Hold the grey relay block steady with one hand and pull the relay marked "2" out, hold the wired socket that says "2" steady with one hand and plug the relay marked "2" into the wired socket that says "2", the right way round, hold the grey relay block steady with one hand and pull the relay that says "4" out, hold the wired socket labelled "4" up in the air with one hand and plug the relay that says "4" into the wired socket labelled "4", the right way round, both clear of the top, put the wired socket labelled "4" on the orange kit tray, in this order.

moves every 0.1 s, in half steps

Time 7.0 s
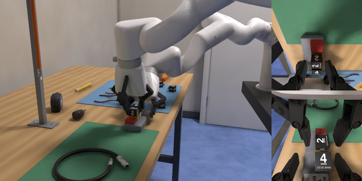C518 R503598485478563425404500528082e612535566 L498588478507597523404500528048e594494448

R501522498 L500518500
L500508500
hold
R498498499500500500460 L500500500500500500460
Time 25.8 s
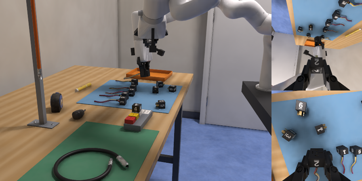C518 R510583581512598482454489412029e609509591 L514539533497565576400500497027e614479452

R507476478479532482500
R507478478479532482500 L500502507
R505478479479532482500 L502504514
R507478478479532482500 L503506527
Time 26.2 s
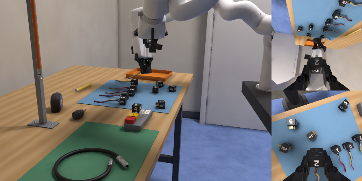C518 R512579576517592465434484426029e607511596 L514539534497565576400500497027e613479452

R507480478479532482500 L505508534
R505478479479532485500 L505512544
R505476479479532485500 L506514549
R504476478480532483500 L505516551
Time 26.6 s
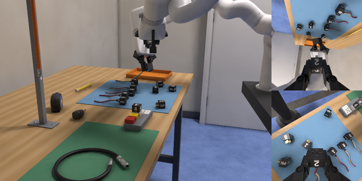C518 R513574572518584449418484445029e607509600 L514541542498566576400500497027e611481454

R504476478479532482500 L505518551
R505476479479532482500e512480501 L503524540
R504476481479532485500 L500526530
R504476478479532485500 L500524520
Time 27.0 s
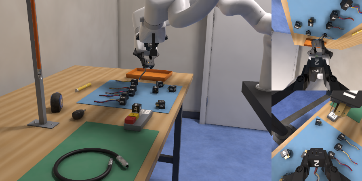C518 R514569568514574434406488467029e609506600 L515546550498566575400500497027e609483457

R504478478480532483500 L499518514
R505478479480532483500 L500512510
R503476480482530484500 L499510504
R503482485485524487500 L499508504
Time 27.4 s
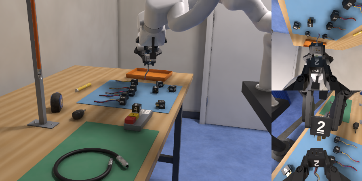C518 R514565563506563423401496489029e613500601 L515549552497565576400500497027e607484458

R503490490489516492500 L501508506
R502494494 L501508506
L501506506
hold
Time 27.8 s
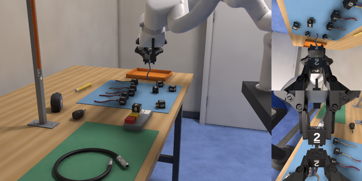C518 R515563562503559419400500496029e615497601 L515550553497565576400500497027e607485459

hold
hold
L498500499
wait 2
L499506504503498500500
L501512508504498501500
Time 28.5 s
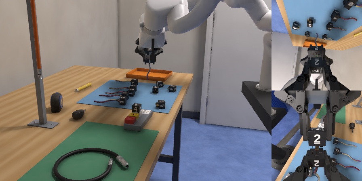C518 R515563562503559419400500496029e615497601 L515551554497565576400500496027e606485459

L501516508
L501510506
L499504504
L501504506
